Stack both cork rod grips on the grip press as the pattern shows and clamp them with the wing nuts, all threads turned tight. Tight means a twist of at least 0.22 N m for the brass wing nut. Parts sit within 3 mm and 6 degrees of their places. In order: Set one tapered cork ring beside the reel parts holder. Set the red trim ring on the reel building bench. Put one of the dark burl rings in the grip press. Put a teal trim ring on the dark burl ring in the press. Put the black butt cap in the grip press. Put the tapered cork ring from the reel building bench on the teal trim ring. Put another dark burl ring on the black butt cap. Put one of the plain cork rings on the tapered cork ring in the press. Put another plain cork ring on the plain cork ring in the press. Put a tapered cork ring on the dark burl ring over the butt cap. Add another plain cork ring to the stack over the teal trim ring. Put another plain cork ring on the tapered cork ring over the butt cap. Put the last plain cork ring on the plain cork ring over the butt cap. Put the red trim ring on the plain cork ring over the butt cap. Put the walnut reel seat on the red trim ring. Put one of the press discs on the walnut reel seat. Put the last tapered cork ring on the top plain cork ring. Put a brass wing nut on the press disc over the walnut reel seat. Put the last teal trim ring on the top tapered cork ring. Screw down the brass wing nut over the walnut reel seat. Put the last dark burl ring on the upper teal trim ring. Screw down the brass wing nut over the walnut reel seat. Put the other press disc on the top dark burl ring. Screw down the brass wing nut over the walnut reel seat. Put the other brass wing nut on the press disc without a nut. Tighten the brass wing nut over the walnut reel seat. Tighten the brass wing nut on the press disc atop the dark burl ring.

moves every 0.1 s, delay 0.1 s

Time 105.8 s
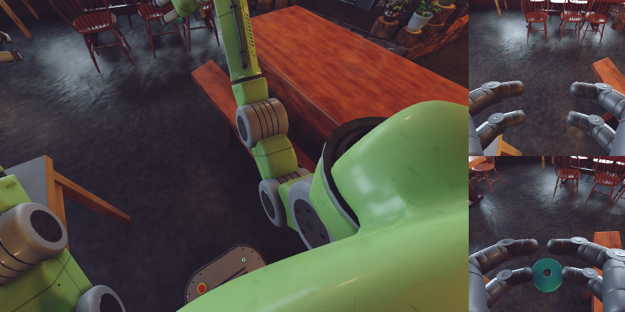C558 R455562412435550557566500575008t518484628i518508627m482524630r482477630e516583323 L363562357469551581593500536046t518531631i518469631m482469631r482531631e419578259

B521500501
B532500500
B540500500
B546500501
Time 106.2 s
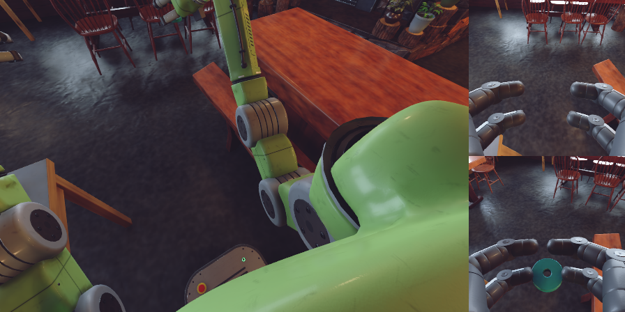C558 R455562413435550557566500575008t518484628i518508627m482524630r482477630e515583325 L362561358469550581593500536046t518531631i518469631m482469631r482531631e418578261

B548500501
B546500501
B541500500
B533500500
